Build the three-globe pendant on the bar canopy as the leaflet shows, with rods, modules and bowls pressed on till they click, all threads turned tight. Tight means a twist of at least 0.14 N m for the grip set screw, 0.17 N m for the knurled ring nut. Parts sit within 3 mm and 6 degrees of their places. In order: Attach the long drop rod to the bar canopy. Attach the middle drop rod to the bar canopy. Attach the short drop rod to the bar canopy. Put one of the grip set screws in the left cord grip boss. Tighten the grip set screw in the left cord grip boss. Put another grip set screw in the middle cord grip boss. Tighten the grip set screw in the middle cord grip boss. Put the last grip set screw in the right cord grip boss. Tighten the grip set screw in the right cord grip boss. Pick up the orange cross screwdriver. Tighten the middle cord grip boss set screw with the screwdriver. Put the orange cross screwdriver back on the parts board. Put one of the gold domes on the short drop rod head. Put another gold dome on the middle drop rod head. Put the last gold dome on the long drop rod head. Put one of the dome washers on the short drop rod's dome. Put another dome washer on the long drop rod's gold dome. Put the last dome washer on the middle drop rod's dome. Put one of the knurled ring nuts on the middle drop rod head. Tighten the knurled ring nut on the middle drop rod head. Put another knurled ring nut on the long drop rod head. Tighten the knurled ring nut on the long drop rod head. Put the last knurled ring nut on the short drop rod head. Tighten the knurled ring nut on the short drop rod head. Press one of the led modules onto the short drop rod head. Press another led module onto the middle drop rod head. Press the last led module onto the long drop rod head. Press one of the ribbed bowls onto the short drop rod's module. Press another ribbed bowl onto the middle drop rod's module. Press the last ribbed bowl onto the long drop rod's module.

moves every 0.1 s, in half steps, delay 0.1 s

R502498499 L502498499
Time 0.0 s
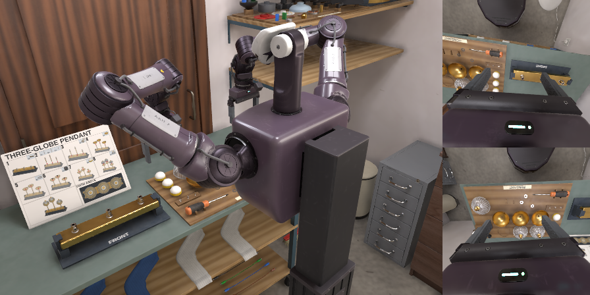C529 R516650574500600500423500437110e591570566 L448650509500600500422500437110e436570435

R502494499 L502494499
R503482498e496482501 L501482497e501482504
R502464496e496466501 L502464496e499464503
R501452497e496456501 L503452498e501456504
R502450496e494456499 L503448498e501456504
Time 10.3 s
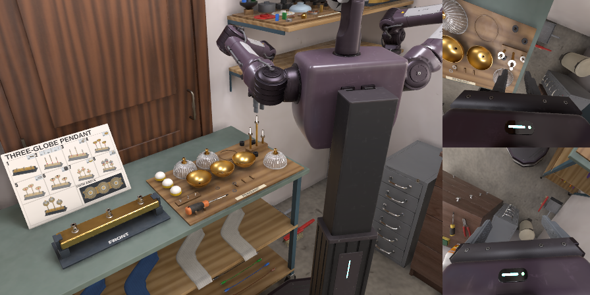C529 R673644623504600494408506538110e700556561 L538677651500600500566500575036e507578587

L485546488
L490546492
L495538496
L498526497
L499512496
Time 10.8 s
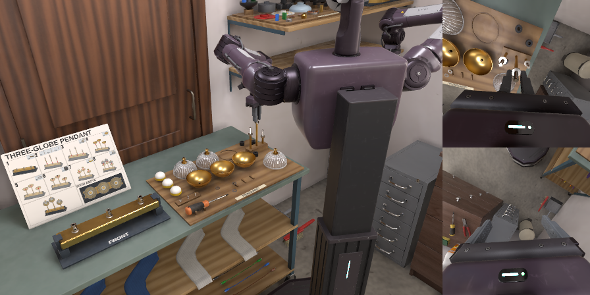C529 R673644624504600494408506538110e700556561 L535689649501600499566500575018e504587588

hold
hold
L498498497500500500482
hold
L499500498
hold
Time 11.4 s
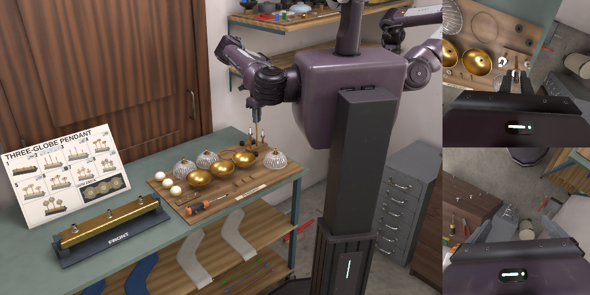C529 R673644623504600494408506538110e700556561 L535689649500600499566500575010e504587588

hold
L498500497
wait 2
L498478497
L498456497
L499440498
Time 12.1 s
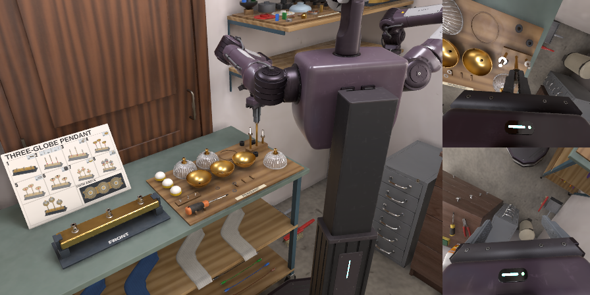C529 R673644624504600494408506538110e700556561 L535688649500600499566500575009e504586588

L498430497
L498414497
L493404497
L472408497500494500500
L446426495500486500500
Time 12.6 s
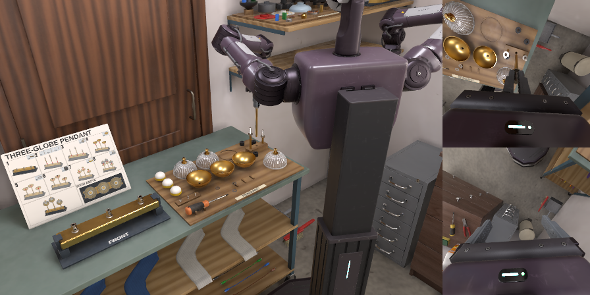C529 R673644623504600494408506538110e700556561 L535667649500600500566500575009e502576584

L419462493500480500500e473482477
L405494493500478500500
L420510495500482500500
L442514495500488500500
L471508495500494500500
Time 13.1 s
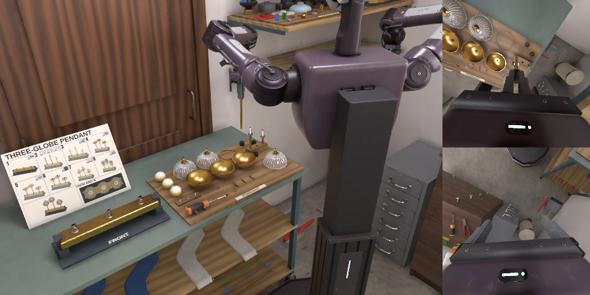C529 R673644623504600494408506538110e700556561 L515658648501600500553500585009e494572578

hold
hold
hold
hold
hold
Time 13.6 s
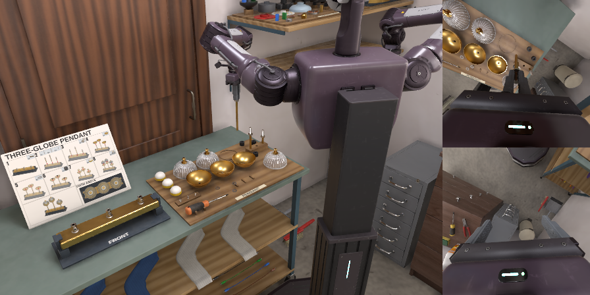C529 R673644623504600494408506538110e700556561 L512659648501600500551500586009e492573577

B499502503
B497507511
B495514523
B492521535
B488527546
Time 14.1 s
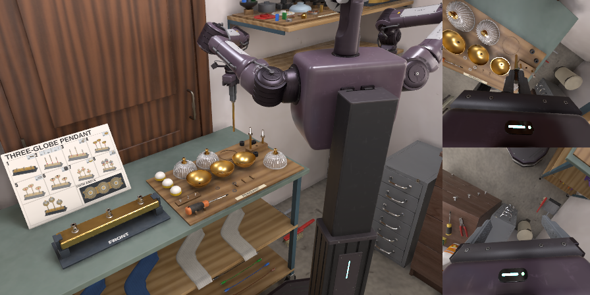C529 R667645625503600494406505535110e696556563 L505659644500600500548500588009e487573572

B486533555
B484538562
B482541568
B480543572
B480544574
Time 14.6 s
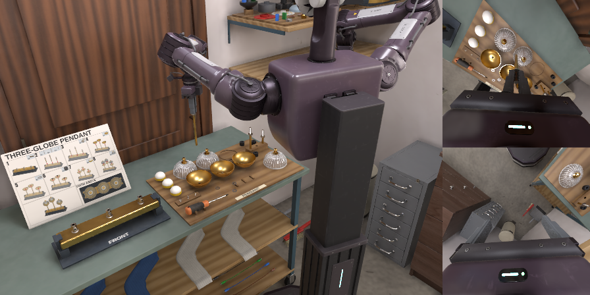C529 R621644627505600495401506513110e664556574 L458660610501600500527500596009e458573536

B480544575
B481542572
B482540568
B484537562
B486532554
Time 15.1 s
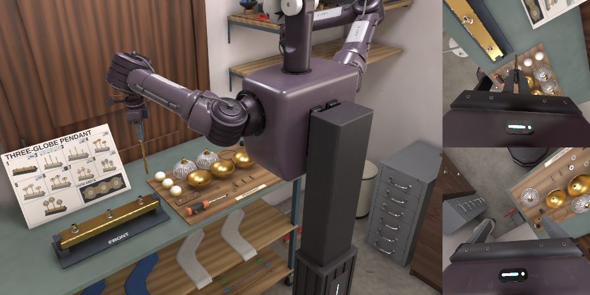C529 R560644613507600497402506483110e614556575 L411660548501600500497500600009e431573473

B489527545
B491521535
B494514523
B498506511
hold
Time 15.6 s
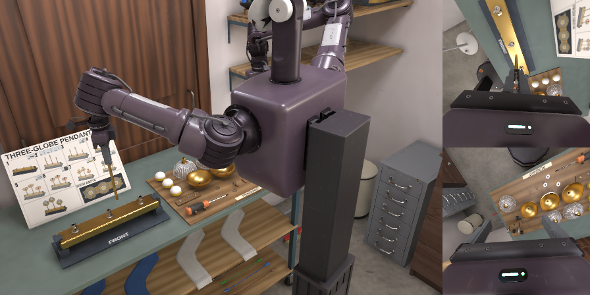C529 R535644601507600498405506470110e596556572 L396660515501600501483499599009e427573449

hold
hold
hold
L499498491
hold
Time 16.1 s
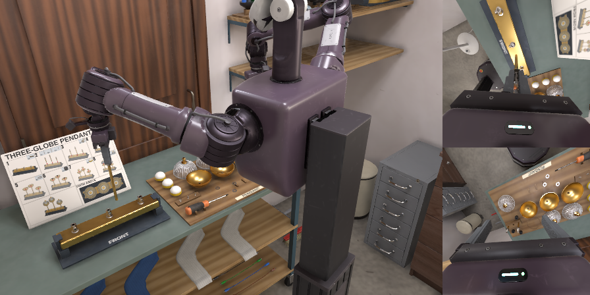C529 R535644603507600497405506470110e596556572 L397659517501600500483500599009e427573450

hold
hold
hold
L490496488500496500500
L476492475498490501500
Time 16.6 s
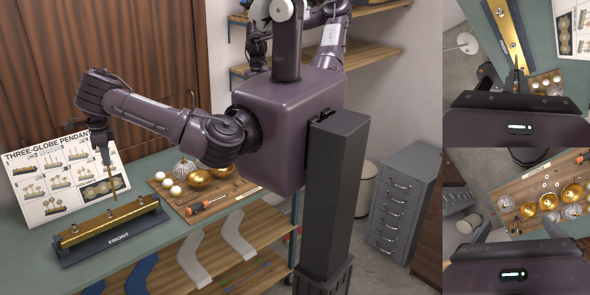C529 R535644602507600498405506470110e596556572 L396659516501600500483500598009e427573449

L476492475501490502500
L482496480501494502500
L491498489
hold
hold
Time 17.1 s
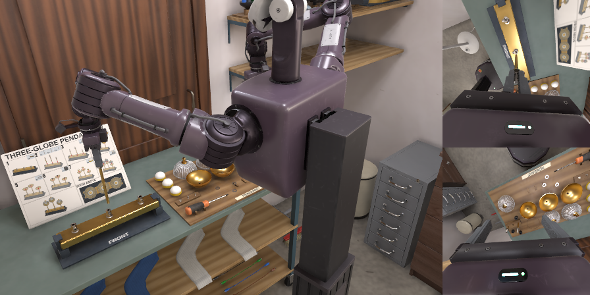C529 R535644602507600498405506470110e596556572 L391659512500600500477500597009e427573448

hold
hold
hold
hold
L498512494
L493526490
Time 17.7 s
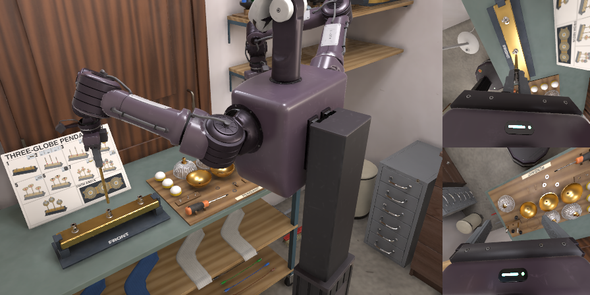C529 R535644602507600498405506470110e596556572 L391659512500600500477500597009e427573448

L495528492
L497520495
L499518496
L502514496
L503506498
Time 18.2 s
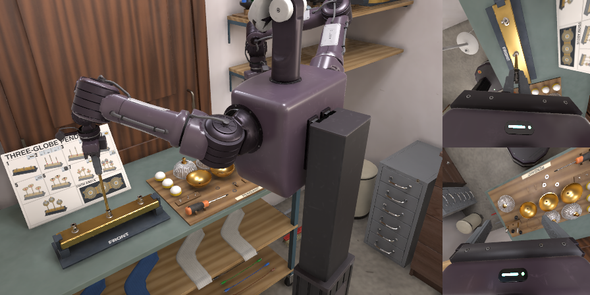C529 R535644602507600498405506470110e596556572 L389666511500600500477500597009e425577447

hold
hold
L502514496
L502530496
L501532497
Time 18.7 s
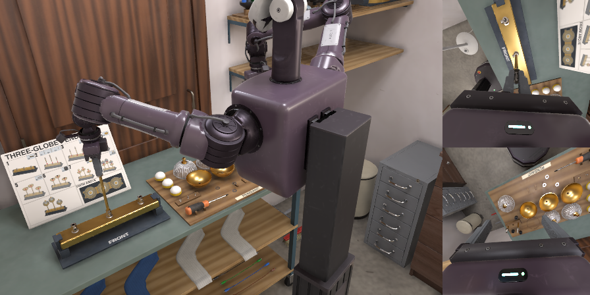C529 R535644602507600498405506470110e596556572 L390668511500600500477500597009e425577448

L501524497
L505518497
hold
hold
L503506498
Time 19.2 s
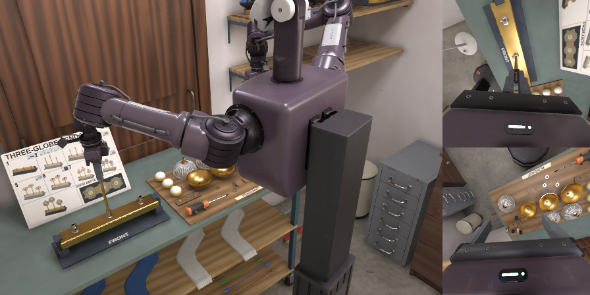C529 R535644602507600498405506470110e596556572 L389671511499600500476500597009e425579448

L504496495
L505494497
hold
L505494497
hold
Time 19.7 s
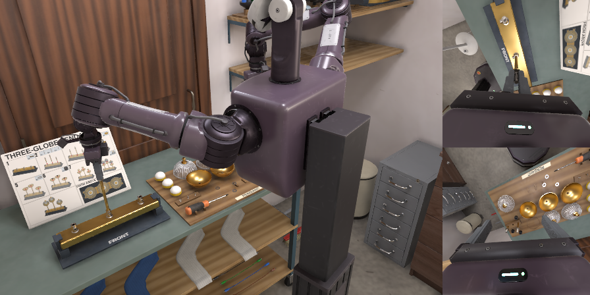C529 R535644602507600498405506469110e596556572 L389671511500600500476500597009e425579448

hold
L503496498
L503498498500500500516
hold
hold
hold
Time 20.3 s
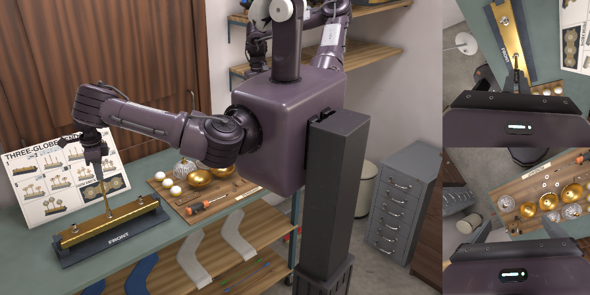C529 R535644602507600498405506470110e597556572 L389671511500600500476500597009e425579448

hold
hold
hold
hold
L502478496
L503454498500500500512
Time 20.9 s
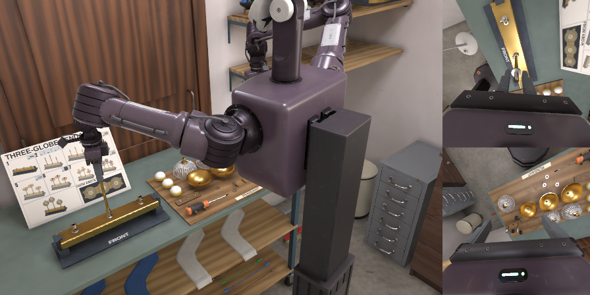C529 R535644602507600498405506470110e596556572 L389670511500600500476500597025e425578448

L513434508500504500500e514466515
L526434521500508500500
L546476541500514500500
L560530556500520500500
L560566559500520500500
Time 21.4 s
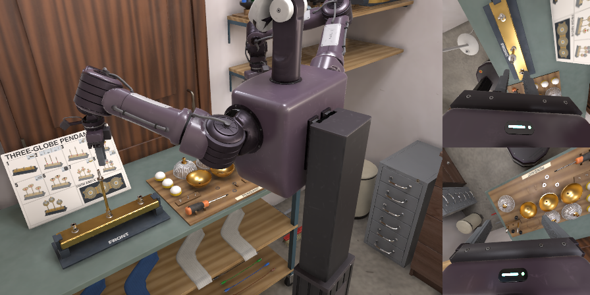C529 R535644602507600498405506470110e596556572 L397660518500600500485500599037e428574453

L550576551500518500500
L534568530500512500500
L520552513502506499500
L508526502
L502506496
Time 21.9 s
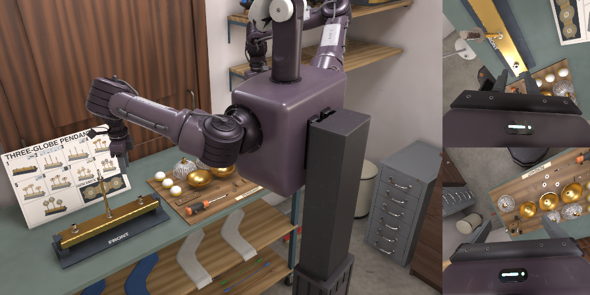C529 R535644603507600498405506469110e596556572 L407676529500600500497500600037e428581461

hold
hold
hold
B501495494
B504485482
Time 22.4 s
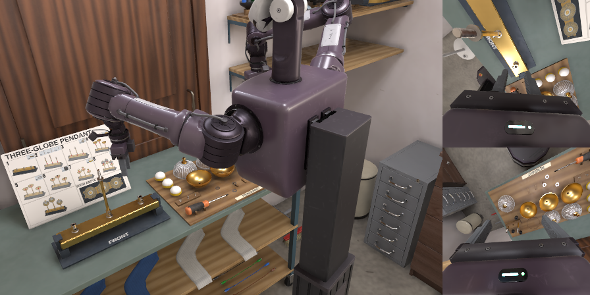C529 R535644602507600498405506470110e596556572 L407677529500600500497500600037e428582461

B507474470
B508465459
B510457450
B511451442
B511447438
